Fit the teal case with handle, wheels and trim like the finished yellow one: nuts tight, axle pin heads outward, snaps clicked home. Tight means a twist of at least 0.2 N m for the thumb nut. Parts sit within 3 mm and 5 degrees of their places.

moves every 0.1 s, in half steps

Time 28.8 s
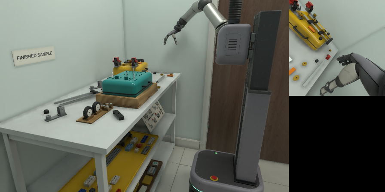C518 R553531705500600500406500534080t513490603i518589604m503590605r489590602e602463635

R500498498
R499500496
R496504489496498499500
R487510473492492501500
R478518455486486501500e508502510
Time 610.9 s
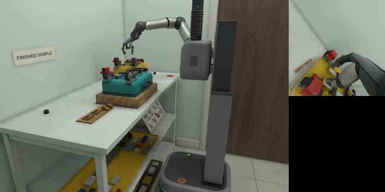C518 R470542631502599510406499533044t512511604i520568606m505568606r492533556e562493646

R529516601502492498500
R536520628504488499500e560558549
R543524646504486499500e564568550
R543526654506486499500e561568544
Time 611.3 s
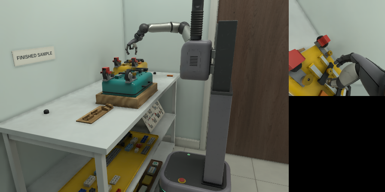C518 R476545653502599512404499526044t512511604i520568606m505568606r492533556e571501653

R545526656507486497500e552566536
R545526656507486497500
R545528656507486497500
R545528656506486499500
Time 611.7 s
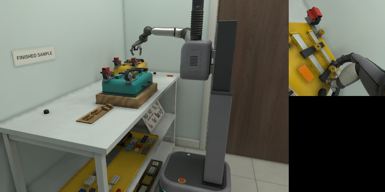C518 R483550679503599515402500518044t512511604i520568606m505568606r492533556e578511659

R544530652506486499500
R541530646506486499500
R533528622
R527526596504492499500
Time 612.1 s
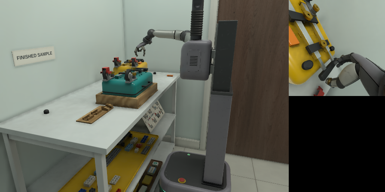C518 R489554700502599517401500512044t512511604i520568606m505568606r492533556e578516660

R521530573504494499500
R519542562504494501500
R518564568504492501500
R521584577504492501500
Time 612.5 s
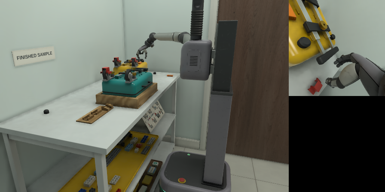C518 R493561713501598519400500508044t512511604i520568606m505568606r492533556e575519661

R521584575504494499500
R517574562504494501500
R512556545504496501500
R511544530
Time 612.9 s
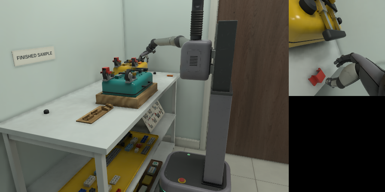C518 R496575725501598520400500504044t512511604i520568606m505568606r492533556e567525661

R507526518
hold
hold
R500500498
hold
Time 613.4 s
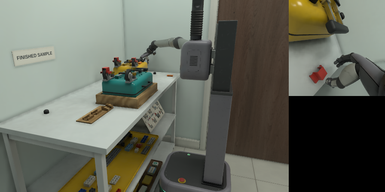C518 R496578727501598521400500504044t512511604i520568606m505568606r492533556e564528660

hold
hold
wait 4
R505512497500502500500
R507530497500504500500
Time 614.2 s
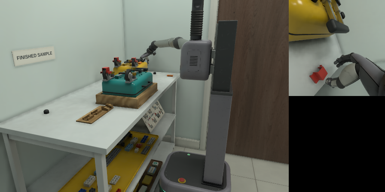C518 R496579727501598521400500505044t512511604i520568606m505568606r492533556e564528661

R509544497500506500500
R507550497t500505500i500496500m500495500
R505548497t500506500i500495500
R503540496i500495500m500494500
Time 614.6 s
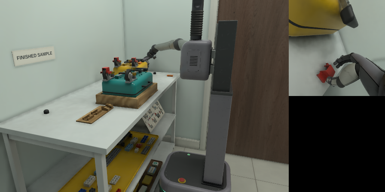C518 R497588727501598521400500507036t512515604i519564606m505564606r492533556e565530661

R500526498t500504500i500494500m500494500
Rt500504500i500494500m500494500
Ri500494500m500494500
Rt500504500i500494500m500494500
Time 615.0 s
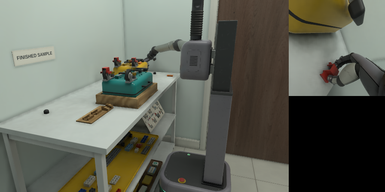C518 R497590727501598521400500507025t512519604i520557606m505556606r492533556e564532661

Rt500504500i500493500m500494500
Rt500499500i500495499m500499499
Rt501507498m500497498r500500499
Rt502516496i499495498m500494497r500500498
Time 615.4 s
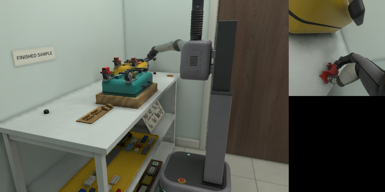C518 R497590727501598521400500507023t512518605i520554606m505554605r492533555e564532661

R501484496t502521494i499493497m500492497r500500497
R501460496i499491497
R501426496i499490497m499491497r500500498
R500396498r500500498
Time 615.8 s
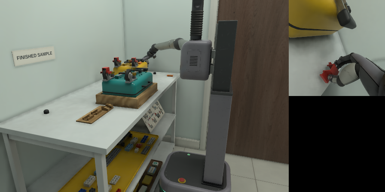C518 R497585727501598521400500507021t512521604i520554605m505554605r492533552e565529661

R502378498r500500498e507460497
R502368498
R503366496r500500498
R501366496
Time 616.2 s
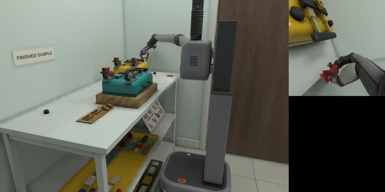C518 R497562727501598521400500507021t512521604i520554605m505554605r492534550e566522660

R501378496
R501400496r500501498
R501432496
R501462496
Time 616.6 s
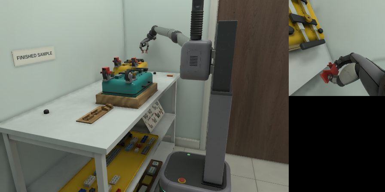C518 R497547727501598521400500507021t512521604i520554605m505554605r492534548e560516657

hold
Rr500501499
hold
hold
B500503500
